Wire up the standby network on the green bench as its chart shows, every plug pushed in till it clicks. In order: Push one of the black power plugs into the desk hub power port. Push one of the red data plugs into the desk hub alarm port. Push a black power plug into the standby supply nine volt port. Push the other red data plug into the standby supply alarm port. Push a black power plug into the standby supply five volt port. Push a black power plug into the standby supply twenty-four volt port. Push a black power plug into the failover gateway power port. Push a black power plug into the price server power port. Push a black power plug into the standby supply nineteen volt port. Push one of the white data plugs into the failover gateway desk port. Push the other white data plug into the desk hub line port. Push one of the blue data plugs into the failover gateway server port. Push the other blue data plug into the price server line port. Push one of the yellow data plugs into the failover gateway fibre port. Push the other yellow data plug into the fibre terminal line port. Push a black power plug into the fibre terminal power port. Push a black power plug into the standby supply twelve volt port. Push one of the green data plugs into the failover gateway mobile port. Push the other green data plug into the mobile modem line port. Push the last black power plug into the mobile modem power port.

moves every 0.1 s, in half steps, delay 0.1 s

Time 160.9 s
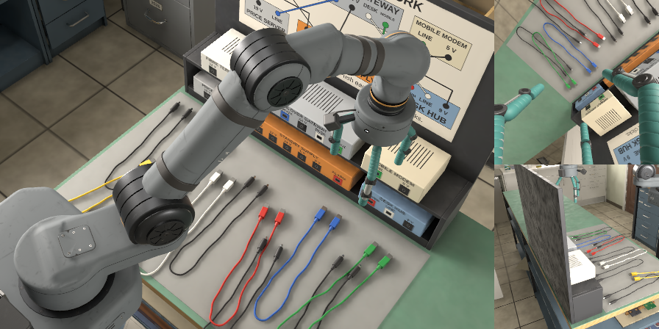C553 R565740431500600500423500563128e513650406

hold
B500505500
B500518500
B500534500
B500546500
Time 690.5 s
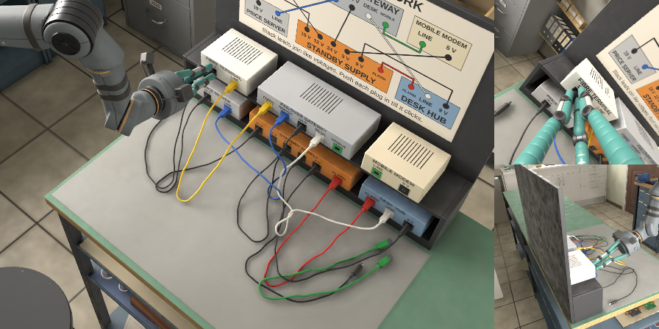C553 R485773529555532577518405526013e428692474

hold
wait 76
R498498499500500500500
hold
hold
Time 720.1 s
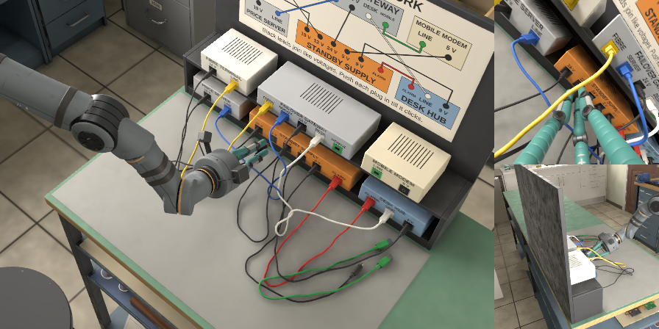C553 R518799492559534573522406527014e438727447

hold
hold
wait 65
R507500510497498501500
R512498517496498503500
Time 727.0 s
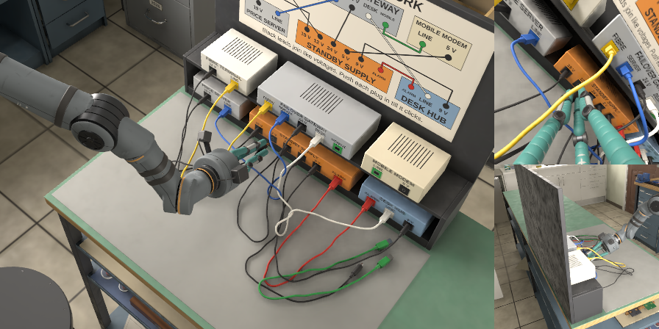C553 R518799492559534573522406527014e438727447

R514498518
R509500513
R508500511
R508498511
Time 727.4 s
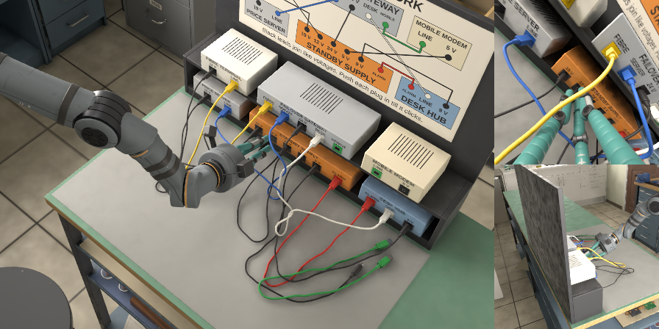C553 R521799495558536573523407528014e439728450

R508500511
R510500511
R511500514
R514502517
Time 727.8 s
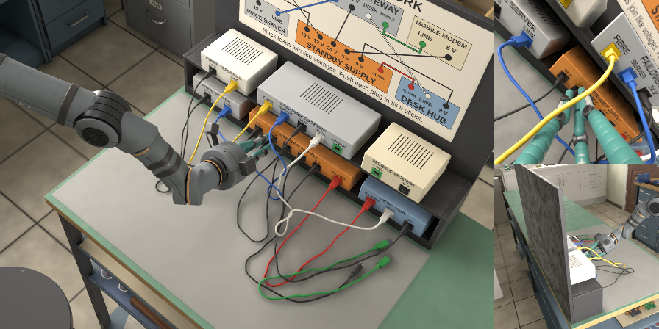C553 R521799497558537573523407529014e440729450

R518502519
R519500522
hold
hold
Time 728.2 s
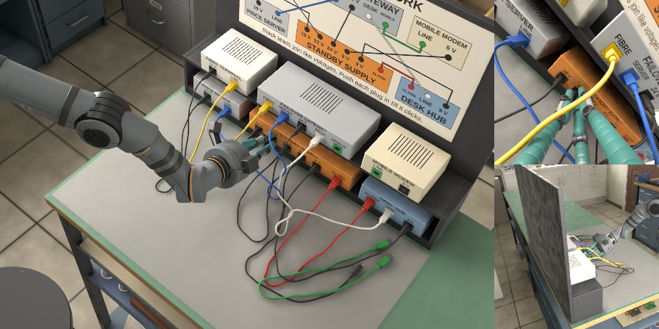C553 R523799498558537573524407529014e440729451

hold
R507500510
R501498503
R498498499
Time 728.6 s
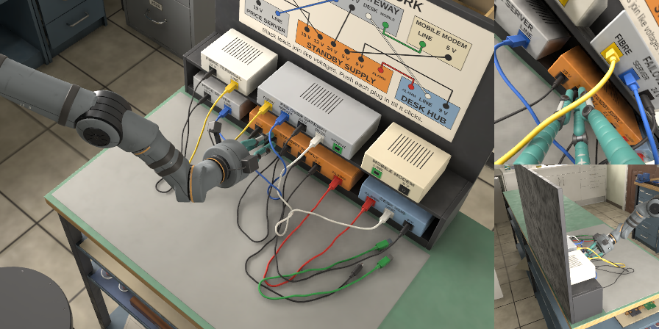C553 R523799498558537573523407529014e440729451

R495498496
hold
hold
hold
hold
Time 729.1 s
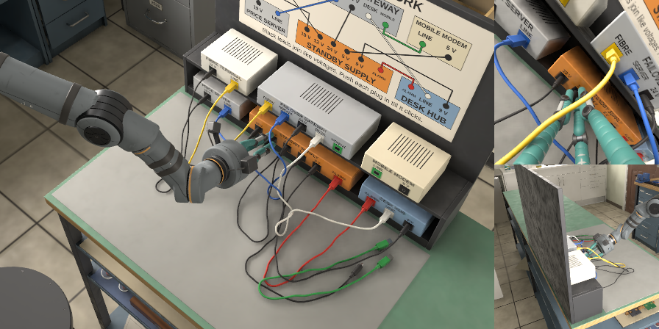C553 R522799498559536573523407528014e439729451

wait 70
R498498499
hold
hold
hold
R498498499500500500514
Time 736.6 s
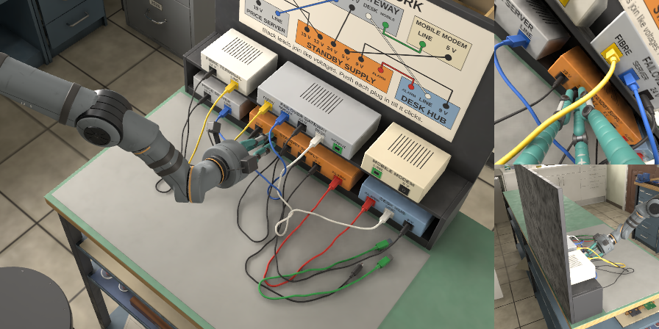C553 R522799498558536572523407528014e439729451

hold
hold
hold
hold
